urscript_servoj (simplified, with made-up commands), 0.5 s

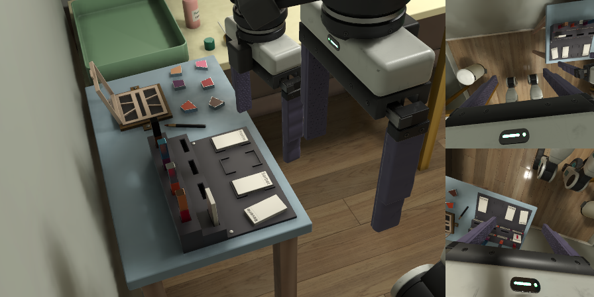R joints 79 56 -67 110 89 -105 46, 426 -266 168, 0 1 -100, -14 99 1, 128. L joints 117 6 -92 76 -64 98 -109, 440 -18 311, 0 0 -100, 0 -100 0, 128. Torso joints 261. Base. Camera 652 300 691, -19 -71 -68, -94 34 -9
right: servoj([1.3786, 0.9758, -1.1708, 1.9277, 1.5609, -1.8297, 0.7943])
right: rq_move(0)
left: servoj([2.0474, 0.1095, -1.5979, 1.3208, -1.1161, 1.7101, -1.9042])
left: rq_move(0)
set_torso([0.261])
set_base([0.000, 0.000, 0.0000])

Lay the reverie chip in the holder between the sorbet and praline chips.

right: servoj([1.3462, 0.9484, -1.1970, 1.9174, 1.5097, -1.7947, 0.7959])
right: rq_move(80)
left: servoj([2.0465, 0.1100, -1.5979, 1.3210, -1.1163, 1.7092, -1.9045])
